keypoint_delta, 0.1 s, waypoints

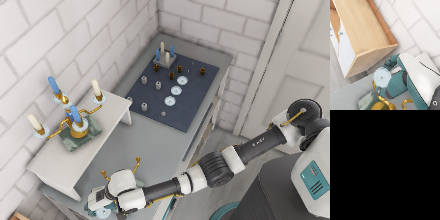R -241 1099 316, 1 100 0, -98 1 -17, 52, tips 15 13 124, 24 80 126, 6 80 125, -10 42 56, -22 41 51. Base. Camera 1272, -1 82 58, 100 1 0

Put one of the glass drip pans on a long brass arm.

R500504499486500500514500505t501511499i499493499m500494499r500500500l501499501 B500500500
